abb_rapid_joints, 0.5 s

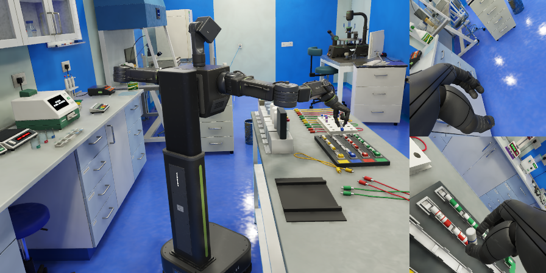R joints 96 109 -101 110 52 -69 57, 346 -611 110, -10 -8 -99, 65 -76 0, 3, tips 13 28 104, 13 50 105, 5 37 55, -8 35 49, -18 34 44. L joints 79 126 -87 133 57 -62 66, 280 532 135, 0 0 -100, -67 -74 0, 36, tips 13 -15 105, 20 -64 105, 6 -64 105, -8 -34 55, -18 -33 50. Torso joints 745. Base. Camera -1220 -1184 614, 69 64 -32, 66 -75 -6
T_ROB_R: MoveAbsJ [95.8,108.9,-101.0,110.1,51.8,-68.7,56.7], vmax, fine, tool0;
T_ROB_R: g_MoveTo 2.8;
T_ROB_R: Set_thumb [12.7,27.9,104.1];
T_ROB_R: Set_index [13.2,49.6,105.2];
T_ROB_R: Set_middle [5.2,36.9,54.7];
T_ROB_R: Set_ring [-8.1,34.7,48.6];
T_ROB_R: Set_little [-17.8,33.7,43.9];
T_ROB_L: MoveAbsJ [78.6,125.9,-87.0,133.1,56.6,-62.3,66.0], vmax, fine, tool0;
T_ROB_L: g_MoveTo 35.9;
T_ROB_L: Set_thumb [12.8,-15.1,104.7];
T_ROB_L: Set_index [20.0,-63.6,105.5];
T_ROB_L: Set_middle [5.7,-63.5,105.2];
T_ROB_L: Set_ring [-8.1,-34.3,54.9];
T_ROB_L: Set_little [-18.3,-33.1,49.7];
Set_torso [744.6];
Set_base [0.0,0.0,0.0];

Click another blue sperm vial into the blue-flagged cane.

T_ROB_R: MoveAbsJ [87.8,111.1,-105.6,109.6,39.1,-69.6,57.1], vmax, fine, tool0;
T_ROB_R: g_MoveTo 0.0;
T_ROB_R: Set_thumb [12.8,35.1,102.3];
T_ROB_R: Set_index [14.2,43.1,103.1];
T_ROB_R: Set_middle [5.1,36.9,55.3];
T_ROB_R: Set_ring [-8.2,34.4,49.1];
T_ROB_R: Set_little [-17.5,33.7,43.9];
T_ROB_L: Set_thumb [12.6,-15.1,104.9];
T_ROB_L: Set_middle [5.7,-64.4,105.5];
T_ROB_L: Set_ring [-8.2,-34.3,55.0];
T_ROB_L: Set_little [-18.1,-33.1,49.7];
Set_base [-0.1,-0.1,0.0];
